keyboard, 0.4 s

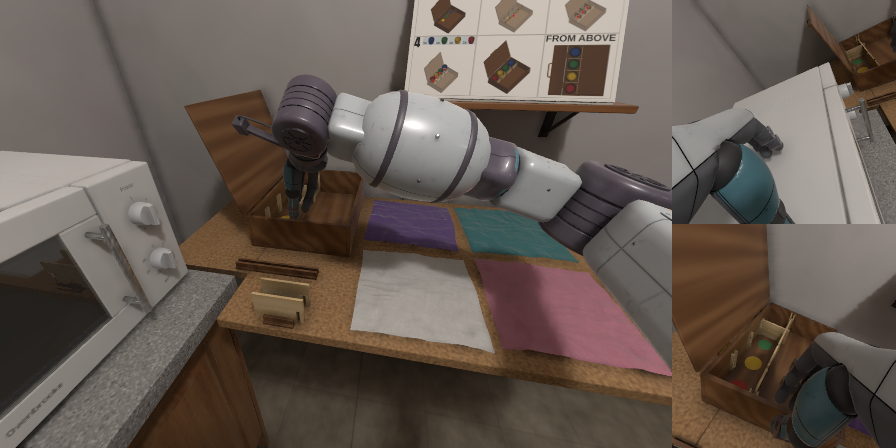R -88 280 535, -21 98 5, 19 -1 98, 16, tips 21 39 153, 30 76 155, 5 76 154. L -487 115 153, 0 100 0, 20 0 -98, 119, tips 21 14 152, 30 -130 154, 6 -130 154. Base. Head -12 31. Camera 1328, 0 52 85, 100 0 0

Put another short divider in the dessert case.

R> a3 f14 s73 x1
